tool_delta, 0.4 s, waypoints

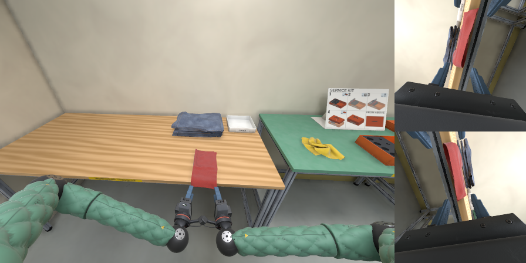R 94 661 450, -10 4 99, 0 -100 4, 49. L -31 663 457, 22 3 98, 0 100 -3, 50. Base. Head 3 33. Camera 1455, 0 55 84, 100 0 0

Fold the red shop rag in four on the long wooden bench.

R499504536500500500500 L499495537500500499500 B500500500
